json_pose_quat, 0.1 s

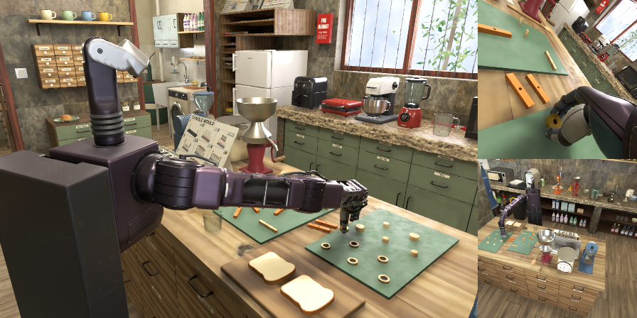R 616 -434 934, 0 1 -100, 99 16 0, 20, tips 12 21 104, 20 54 105, 5 55 105, -8 34 50, -18 34 45. Base. Camera -443 -557 1537, 85 42 -33, 44 -90 -1
{"arm": {"position": [0.616, -0.434, 0.934], "rotation": [0.002, -0.650, -0.760, -0.003], "gripper": 0.020, "thumb": [0.012, 0.021, 0.104], "index": [0.020, 0.054, 0.105], "middle": [0.005, 0.055, 0.105], "ring": [-0.008, 0.034, 0.050], "little": [-0.018, 0.034, 0.045]}, "base": [0.000, 0.000, 0.000]}

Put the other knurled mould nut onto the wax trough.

{"arm": {"position": [0.616, -0.435, 0.981], "rotation": [0.001, -0.650, -0.760, -0.003], "gripper": 0.005, "thumb": [0.013, 0.033, 0.102], "index": [0.019, 0.047, 0.103], "middle": [0.005, 0.049, 0.103], "ring": [-0.008, 0.035, 0.048], "little": [-0.018, 0.035, 0.043]}}
